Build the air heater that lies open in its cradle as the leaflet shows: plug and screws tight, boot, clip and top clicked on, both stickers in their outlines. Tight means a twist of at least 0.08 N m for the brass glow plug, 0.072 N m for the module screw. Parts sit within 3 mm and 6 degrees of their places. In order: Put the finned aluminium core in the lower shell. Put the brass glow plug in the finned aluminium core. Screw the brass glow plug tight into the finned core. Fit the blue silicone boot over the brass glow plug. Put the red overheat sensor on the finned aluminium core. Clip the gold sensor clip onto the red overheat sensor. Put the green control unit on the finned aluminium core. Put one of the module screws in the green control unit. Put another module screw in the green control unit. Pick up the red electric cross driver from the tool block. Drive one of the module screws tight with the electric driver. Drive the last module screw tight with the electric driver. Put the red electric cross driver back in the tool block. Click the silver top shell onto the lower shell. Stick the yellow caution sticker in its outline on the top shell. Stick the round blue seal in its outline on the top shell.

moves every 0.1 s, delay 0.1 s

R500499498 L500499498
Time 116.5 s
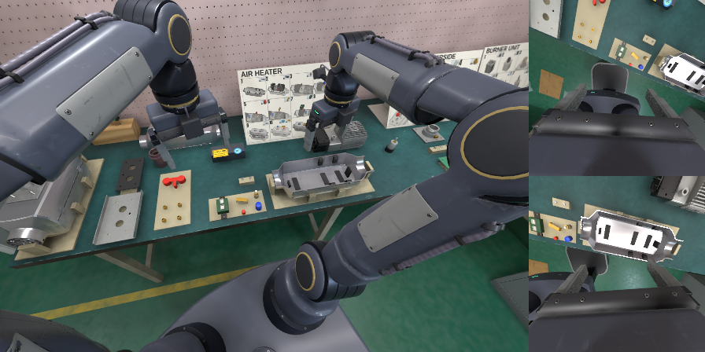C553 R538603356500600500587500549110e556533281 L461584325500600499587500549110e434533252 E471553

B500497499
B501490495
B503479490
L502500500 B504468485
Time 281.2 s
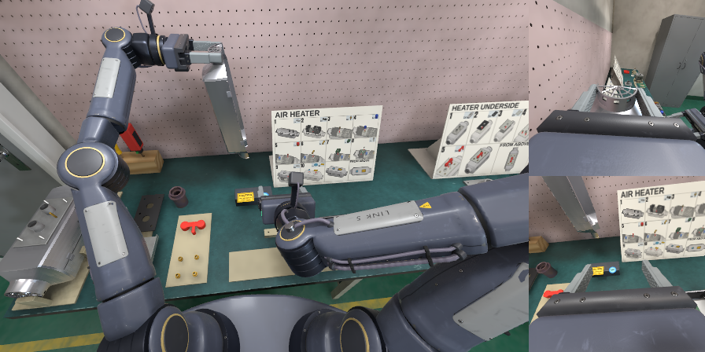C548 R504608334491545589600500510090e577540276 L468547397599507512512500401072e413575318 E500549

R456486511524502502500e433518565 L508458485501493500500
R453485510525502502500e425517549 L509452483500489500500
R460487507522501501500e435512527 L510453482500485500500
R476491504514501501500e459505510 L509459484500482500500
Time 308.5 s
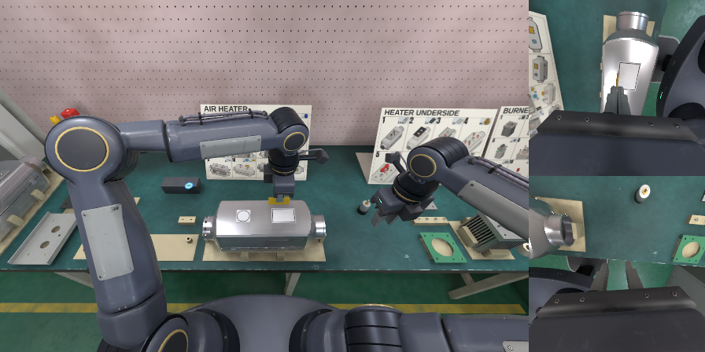C548 R573624316500600500598500518030e609558247 L508620331500600500501500400000e432553307 E500549

hold
L499499500
hold
L499502499
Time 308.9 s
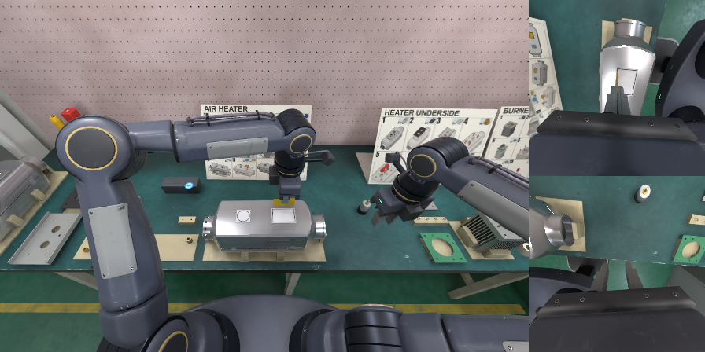C548 R573624316500600500598500518030e609558247 L510620331500600500501500400000e435553308 E500549

L498508498
L497511497
L498510498
L499506496
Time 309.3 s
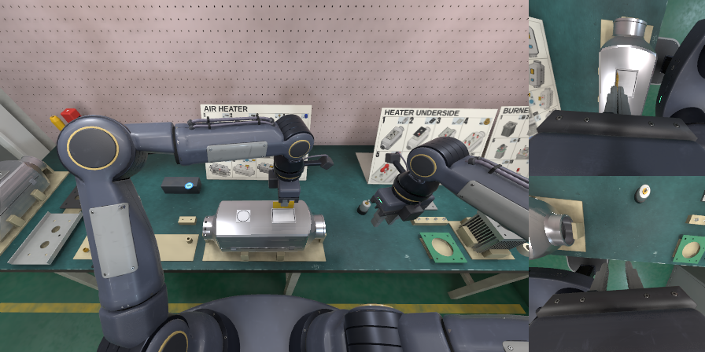C548 R573624316500600500598500518030e609558247 L509623330500600500501500400000e435554309 E500549

L499504492
L499504489
L499504488
L499506489
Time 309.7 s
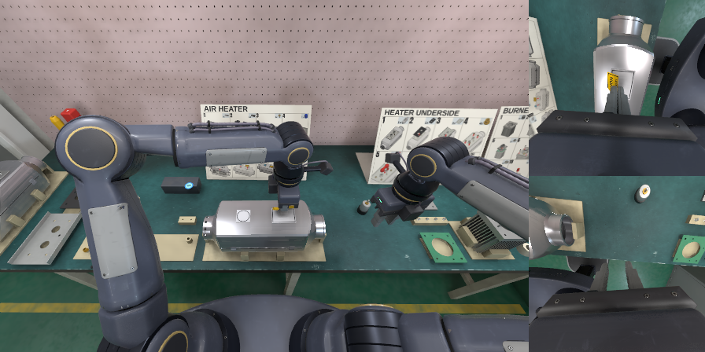C548 R573624317500600500598500518030e609558247 L509625328500600500501500400000e435554308 E500549

L499507491
L499509494
L499510496
L499509497
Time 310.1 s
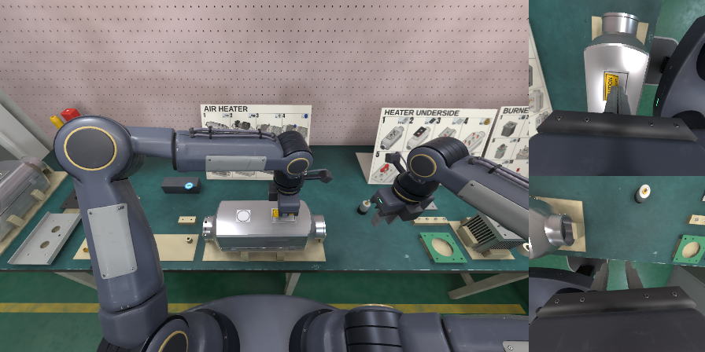C548 R573624317500600500598500518030e609558247 L510629325500600500501500400000e435553308 E500549

L499508498
hold
L500502499
L500501499499500500536
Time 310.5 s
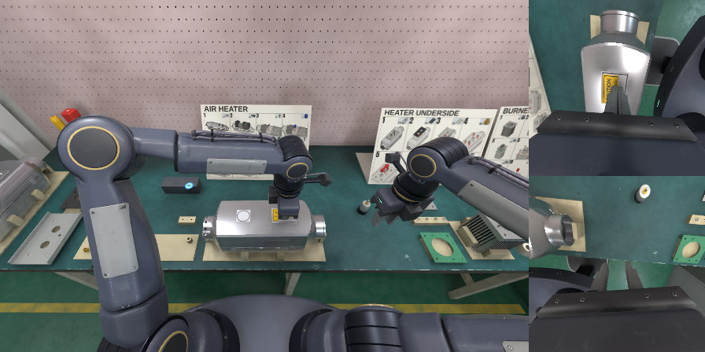C548 R573624317500600500598500518030e609558247 L510631325500600501501501400000e435554309 E500549

hold
L499500499
hold
hold
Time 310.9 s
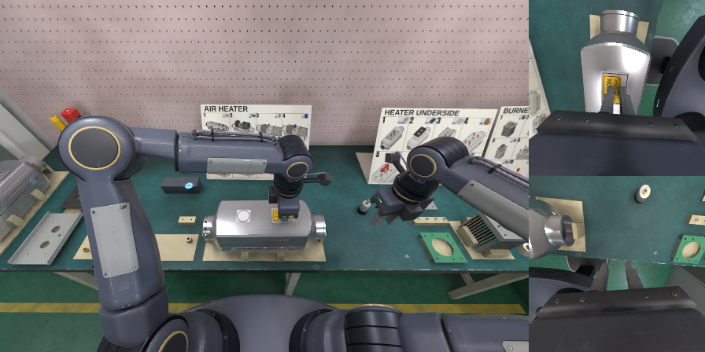C548 R573624317500600500598500518030e609558247 L509631325500600500501500400017e435554309 E500549

hold
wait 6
L498500499
hold
hold
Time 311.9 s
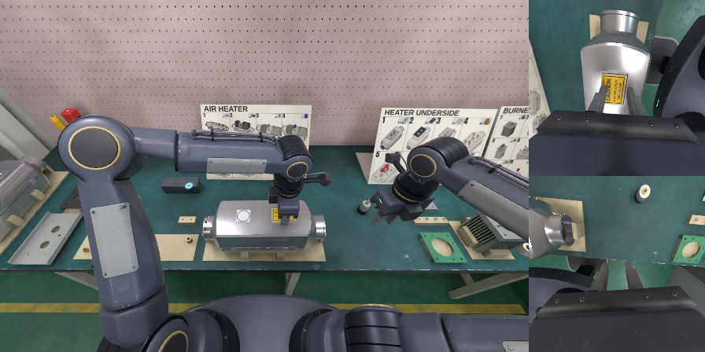C548 R573624317500600500598500518030e609558247 L509631324500600500501500400036e435554309 E500549

hold
L497495500501500500472
L495491500
L491492502
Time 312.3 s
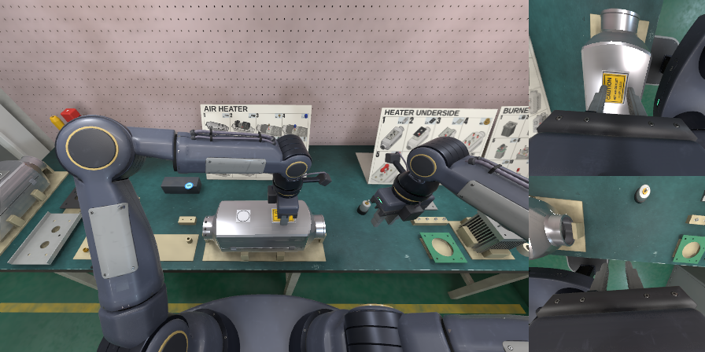C548 R573624316500600500598500518030e609558247 L509630325500600500501500400034e434554308 E500549

L488497504
L490499503
L495500501
L499502499
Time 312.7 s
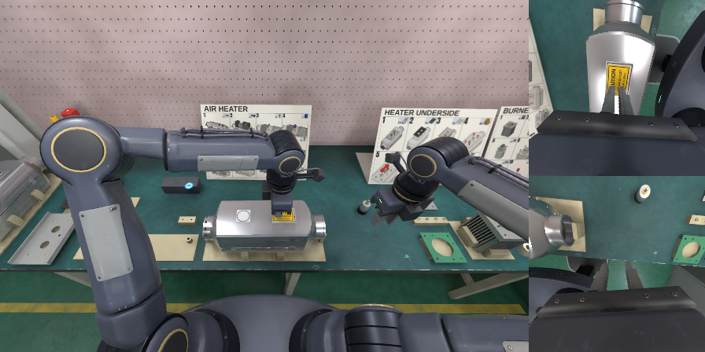C548 R573624317500600500598500518030e609558247 L505628326500600500501500400007e432553307 E500549

L499506499e499505505
L499508499
L499506499
L501499499
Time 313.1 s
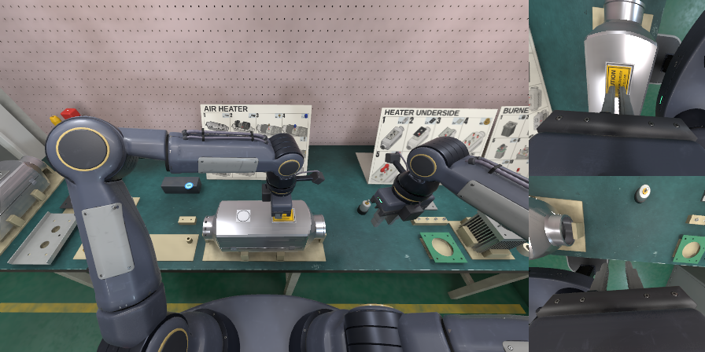C548 R573624317500600500598500518030e609558247 L505631326500600500501500400007e431554308 E500549

L503492499
L511492499
L518496499
L517501499
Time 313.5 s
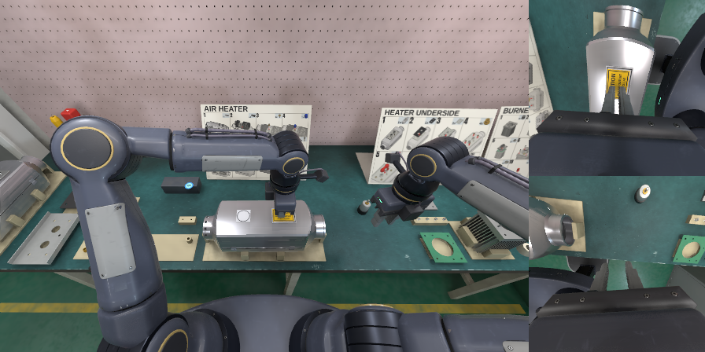C548 R573624317500600500598500518030e609558247 L509629326500600500501500400007e433554308 E500549

L511504499
L504506499
L501507499
hold
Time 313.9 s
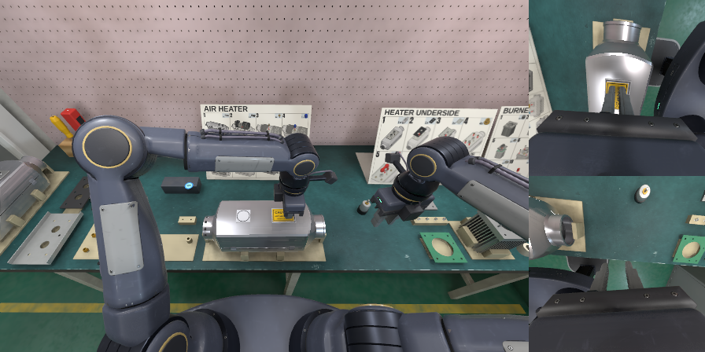C548 R573624317500600500598500518030e609558247 L513631326500600500501500400007e438555310 E500549

L499502499
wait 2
L497491500500500500528
L493482501502500500500
L479481506507500499500
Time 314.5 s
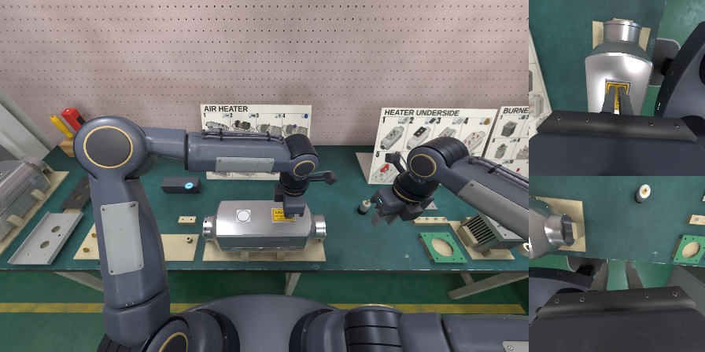C548 R573624317500600500598500518030e609558247 L513630326500600500501500400007e438555310 E500549

L463488511513500499500
L449493516517500500500e460481465
L442493519520500500500e458481456
L440494520521500500500
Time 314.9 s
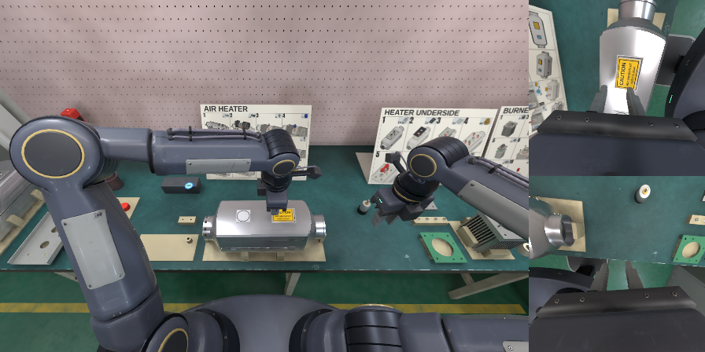C548 R573624316500600500598500518030e609558247 L500625331500599516501516401035e426548300 E500549

L441494520522500501500
L441496521522500501500
L440498522523500500500
L442501522523500500500
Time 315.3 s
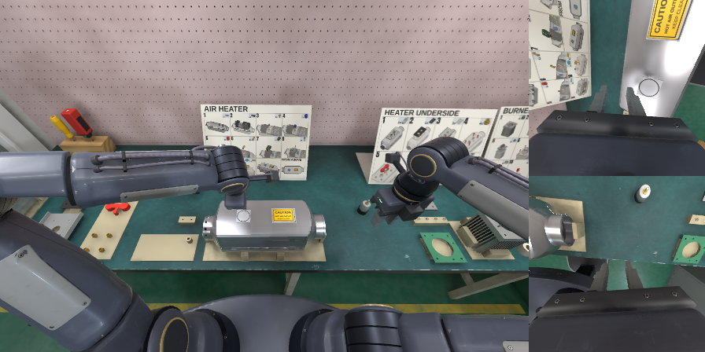C548 R573624317500600500598500518030e609558247 L476623340500589545501545411035e414540276 E500549

L442504522524499501500
L453508518519500501500
L463510514515500500500
L467511513513500500500
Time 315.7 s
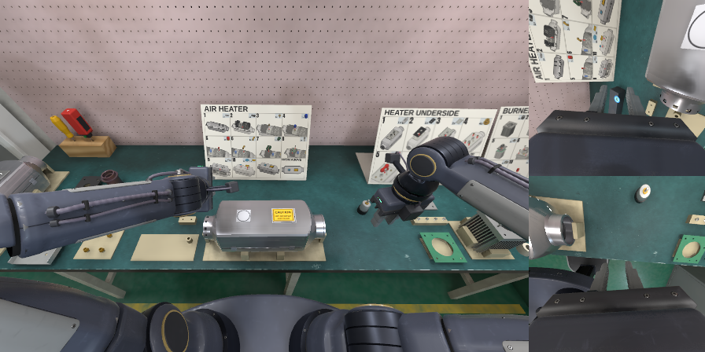C548 R573624317500600500598500518030e609558248 L454625349499571570501570429035e414537259 E500549

L468513513512500500500e483509513
L467517513512500500500e470517520
L466518513512500500500e460525522
L470517512511501500500e459529519
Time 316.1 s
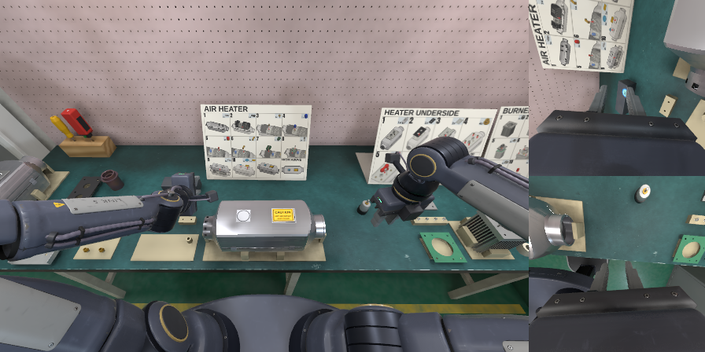C548 R573624317500600500598500518030e609558248 L440631354499559581501581441035e407540263 E500549

L473517510508501500500e453537513
L476518509507501500500e436558504
L476518509506500500500e427581495
L478520510505499500500e435592491
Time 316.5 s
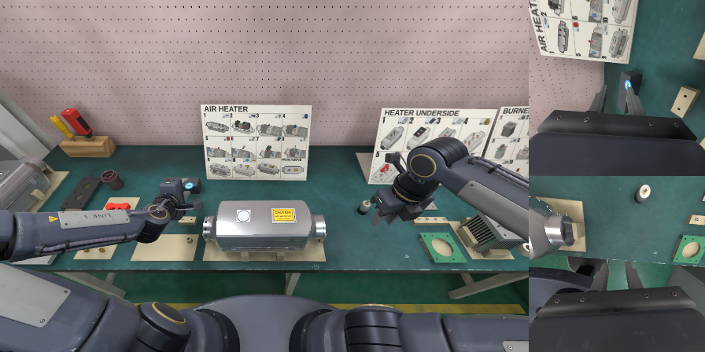C548 R573624317500600500598500518030e609558247 L429639359501549587500587451035e387556268 E500549

L485522511504499500500e451592494
L494524513e468585501
L500520511e482567504
L501512505e493538503
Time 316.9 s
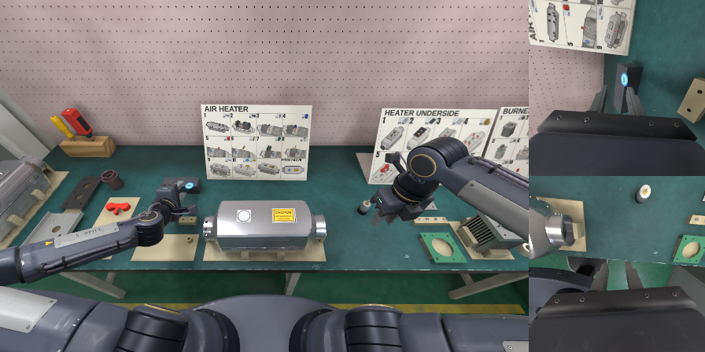C548 R573624317500600500598500518030e609558248 L423647364500544590501590456035e366592266 E500549

Le499512501
hold
L501499499
hold
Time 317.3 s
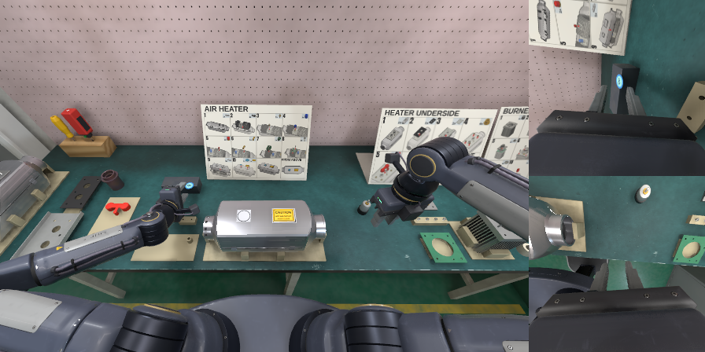C548 R573624317500600500598500518030e609558248 L422651365499544590501590456035e364602266 E500549

hold
L502499500
hold
hold
hold
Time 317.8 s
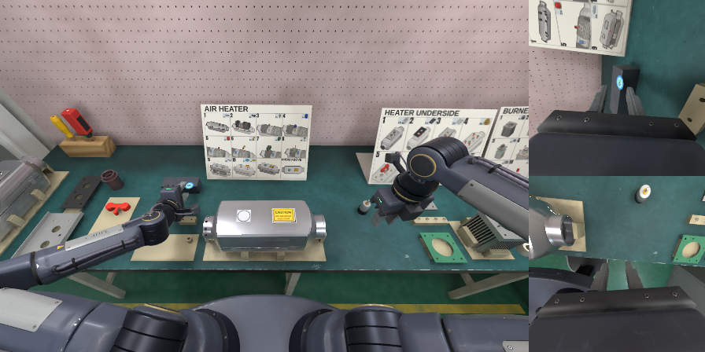C548 R573624317500600500598500518030e609558247 L423650365500544590501590456035e364602267 E500549

L501502504500500501500
L502504509
L502505511e501510511
L500504510e500511507
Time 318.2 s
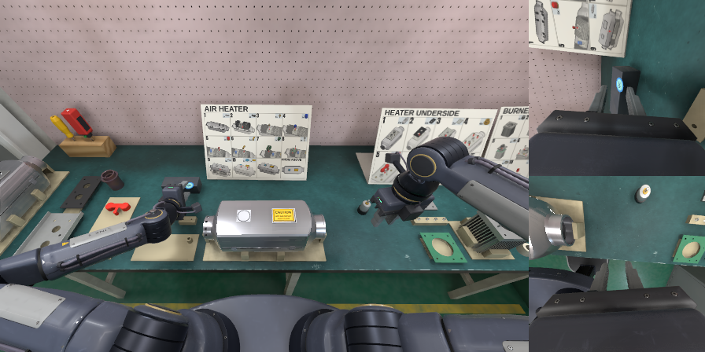C548 R573624317500600500598500518030e609558247 L424652368499544590500590456035e364603269 E500549

L499504508e500510505
L500503508e500510505
L501501505
L500500502
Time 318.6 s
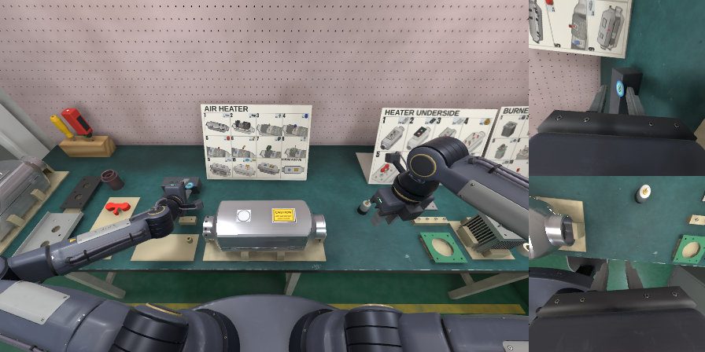C548 R573624317500600500598500518030e609558247 L424653372499544590500590456035e364607272 E500549

hold
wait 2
L500499499500500500465
hold
hold
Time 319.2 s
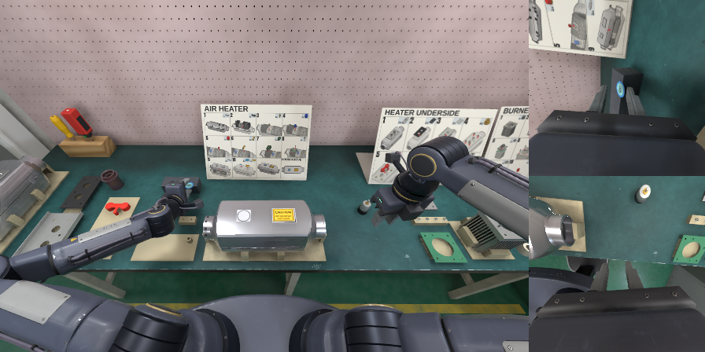C548 R573624317500600500598500518030e609558247 L423654372499544590500590456035e364608273 E500549

hold
hold
hold
hold
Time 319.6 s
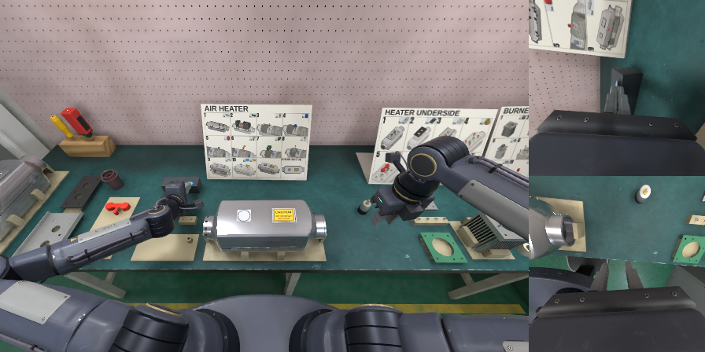C548 R573623317500600500598500518030e609558247 L423653372499544590500590456000e365607273 E500549

hold
L500498500494500500500
L500495501487500500500
L500492502481500500500
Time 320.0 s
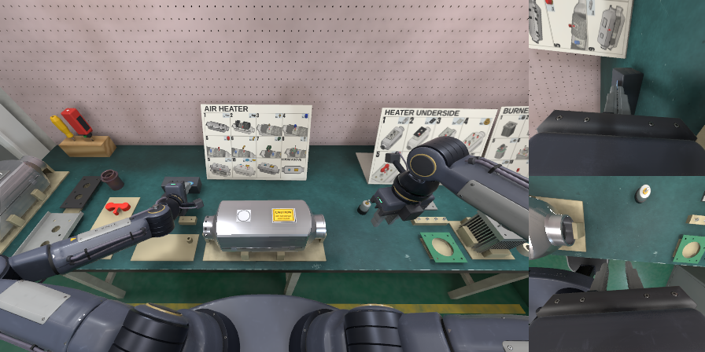C548 R573624317500600500598500518030e609558248 L423653372499546589500589454000e365605273 E500549

L500489501479500500500
L500486501477500500500e530436511
L500486501476499500500e526455511
L500485500475499500500e521472513
